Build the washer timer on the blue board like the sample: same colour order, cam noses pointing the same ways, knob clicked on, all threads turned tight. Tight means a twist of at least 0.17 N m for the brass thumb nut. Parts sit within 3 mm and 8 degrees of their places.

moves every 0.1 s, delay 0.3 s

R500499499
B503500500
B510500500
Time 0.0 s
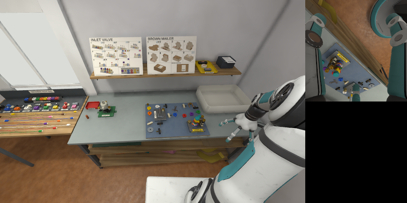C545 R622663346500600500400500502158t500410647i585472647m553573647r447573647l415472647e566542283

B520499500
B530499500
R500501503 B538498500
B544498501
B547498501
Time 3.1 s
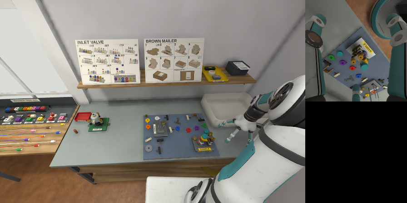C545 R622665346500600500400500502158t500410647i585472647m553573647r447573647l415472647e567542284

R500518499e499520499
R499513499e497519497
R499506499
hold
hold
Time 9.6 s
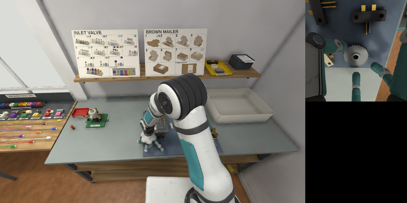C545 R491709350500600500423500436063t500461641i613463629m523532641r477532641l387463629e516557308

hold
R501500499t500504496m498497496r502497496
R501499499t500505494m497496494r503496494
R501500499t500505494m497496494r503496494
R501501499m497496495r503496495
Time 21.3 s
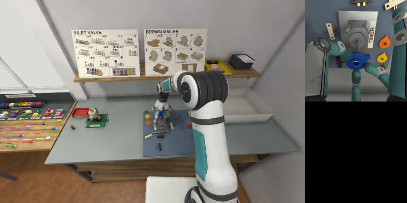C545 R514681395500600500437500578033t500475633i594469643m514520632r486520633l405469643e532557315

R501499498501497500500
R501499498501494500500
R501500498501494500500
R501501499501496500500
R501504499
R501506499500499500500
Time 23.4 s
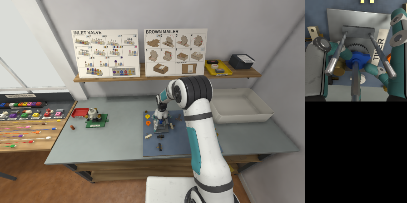C545 R514705394500600501431500573033t500475633i593470644m514520632r486520633l405469643e530568325

R501498499t500503498m499498499r501498499l498499499
Rt500499500m500499500r500499500l499500500
R501497499m500501500r500501500
R501496499t500499500m501501500r499501500
R501487499t500498500m501502500r499502500
R501475499i501500499l498499499
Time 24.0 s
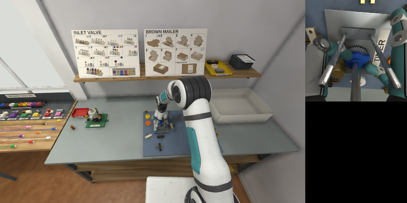C545 R514705394500600501431500573034t500474633i593470644m514520632r486520633l405469643e530568325

R501461499t500496500i504499497m503503500r497503500l496498497
R503453501500498500500i510497494m502503500l493497495
R510463510500489500500i513496491l492497494
R517480519499479500500i512496491l490497493
R521494525499470500500i508497493l490497493
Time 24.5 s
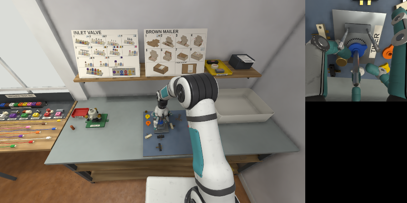C545 R514693394500600501431499572040t500471633i595470643m516522632r484523633l404469643e531563321

R522501526500464500500i509497492l491497493
R523505525500462500500
R522509525500464500500i507498494l496499496
R522519525500472500500i504499496
R520530523500482500500
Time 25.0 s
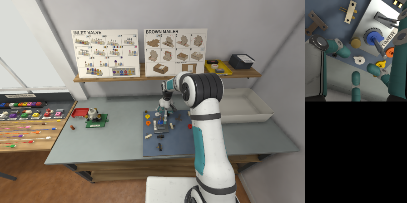C545 R524686407500600500403500524044t500470633i609465633m517524632r482524633l390464632e536565324

R512539517501491500500
R505541512
R501529512
R500515513
R500505509
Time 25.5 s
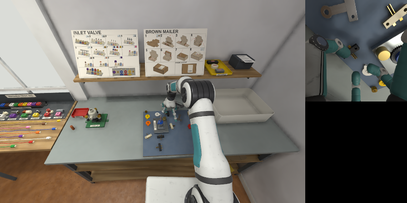C545 R532701417500600500400500494044t500470633i613464629m517524632r482524633l388464630e539578333

R500501502500500500500
hold
hold
R500506499t500503500m499499500r501499500
R499513500501499500500t500502500m500499500
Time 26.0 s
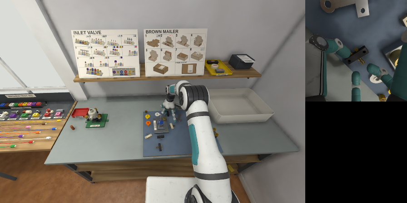C545 R532708422500600500400500494044t500470633i613464629m517524632r482524633l388464629e538587338

R499515499t500504499i497500503m499498499r502498499l502501502
R500511499t500502500i500499500m499498500r502498500l499500500
R501506498t500502499i499500501m499499499r501499499l500500501
R501501499t500501500i500500499m500500501r501499500l499499499
Rm499500500
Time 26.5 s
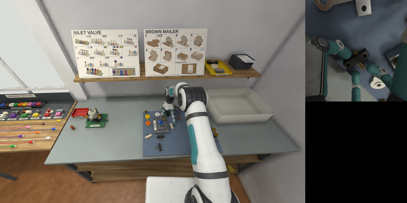C545 R531714422500600500400500493039t500473632i612463630m516522632r484522632l388464630e538590340

Rt500502499i500501500m499498499r502498499l502500501
Rt500501500i503499497m498498500r501498500l499500499
Rt500505501m497495501r503496501
Rt500507501m495494501r504494501l496499496
Rt500510500m494492500r506491500
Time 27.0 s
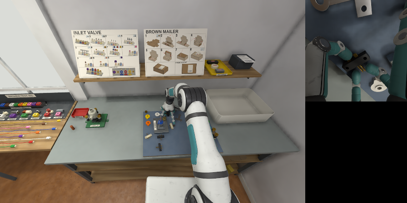C545 R531714422500600501400500493035t500475632i609465633m515521632r485521632l391464632e538591340

R501499499t500503499m498497499r502498499
Rt500501498i502499498m499498498r502498498l498499498
Rt500502497i499501501m498498497r502498497l501500501
Ri495502504l504501504
R501498499i494502505m498497498r502497498l506502505
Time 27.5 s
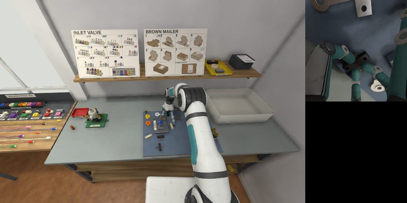C545 R531714422500600501400500493019t500483632i610464632m511514632r490514632l391464633e538591340

R501493499i495502504l506502505
R501488498500501500500t500502500i497501502l505502504
R501484494500503500500
R501480489500506500500i499500500l502501502
R502470486500514500500t500502499m497498499
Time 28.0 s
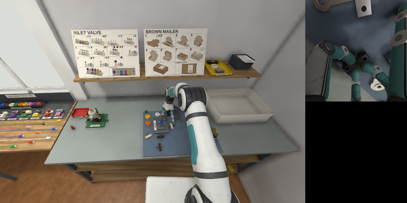C545 R531713422500600501400500493017t500484630i601467639m511513631r490513632l397466638e538590339

R502461486500522500500r503498498
R501455490500529500500t500502498m497498498l501500500
R499454492499533500500t500503498l501500501
R495458487499535500500m497497497l502501501
R491464479500536500500l504501502
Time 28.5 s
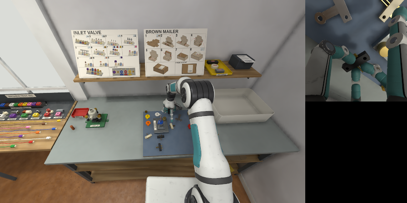C545 R531698417500600501402500519017t500484631i595469643m510513632r490513632l400468640e538578333

R487474470500537501500l502501501
R484483464500537501500l503501502
R482492460499536500500l504501502
R481497459499535500500l503501502
R481501459499532500500
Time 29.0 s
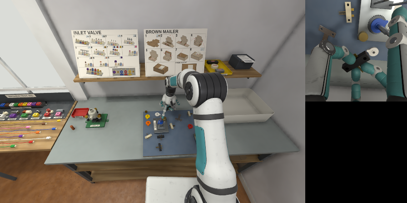C545 R526679406500600501435499576017t500485631i595469643m510513632r490513632l404469642e537563322

R483503461500528500500r504498497l502501501
R487507469500520501500t500502499l501500500
R492509480500512501500
R497506490499506500500m496498497r504498498l501500500
Rl502501501
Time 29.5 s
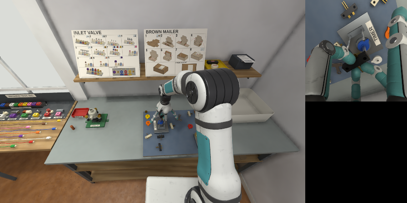C545 R516679385501600500487500599017t500485631i595469643m510513632r490513632l408470644e534552309

hold
R501499499l502501501
R501500499501500501500
R501502498503498502500
R501505498505497503500
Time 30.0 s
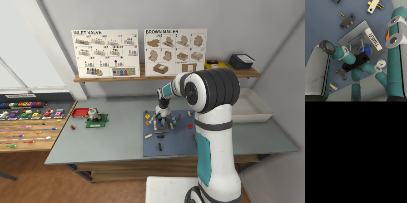C545 R515682382501600500495500600017t500484631i595469643m510513632r490513632l410471645e533552308

R501507499
R501508499
R501505499
hold
hold
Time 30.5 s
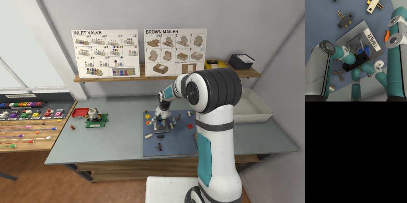C545 R515684382498600504493496600017t500484631i595469643m510513632r490514632l411471645e533551307

R501498499m495498497
R501500499
R501508499t500501499m496498497r504499498
R501516499
R501523499
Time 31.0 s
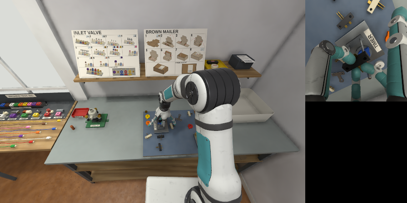C545 R515685382498600504493495600017t500485631i595469643m510514632r490514632l411471645e533552308

R501526499
R501526499
R501525499
R501521499
R501516499
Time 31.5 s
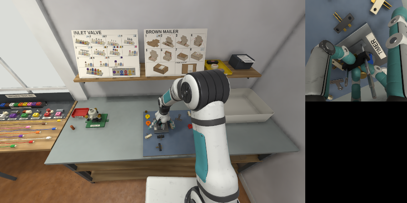C545 R515698382498600504493496600017t500484631i595469643m510514632r490514632l411471645e532557315

R501508498t500501500
Rm495498497
Rr505499498
R501499499
Ri504499498m496499497r504499498
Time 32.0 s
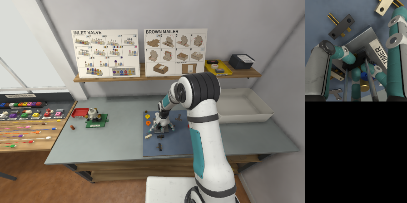C545 R515705382498600504493496600017t500484631i595469643m510514632r490514632l411471645e531561319

Rt500501500i501500499m499499499r501500499
R501498499t500499500i499500500m500501500r499500500
Ri499500501r499501500
R501496499t500498500m501501500
R500487499t500497500i505498497m502502500r498503500l493498496
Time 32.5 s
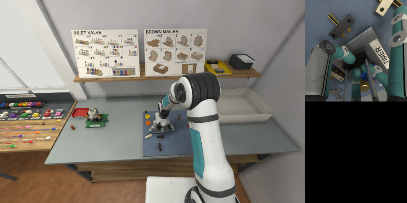C545 R515705382498600504493496600018t500484632i596469643m510514632r490514632l411471645e531561319

R500475499t500495500i511497492m503503500r498504500l487496492
R501461499t500496501i508497494l484495490
R499453499500498500500t500497501i510497492m501502501l487496491
R488457496499492500500i508497493l490497492
R475469493498484500500i508498493l492497494
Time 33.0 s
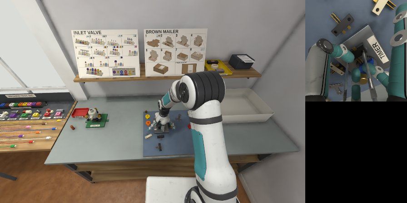C545 R515698381498600504493496600025t500480631i601467639m512516632r488517632l403468641e531558316

R466482491497477500500
R462492489497472501500l497499497
R461499489497468501500
R463501489497467502500l499500499
R465506489497466503500
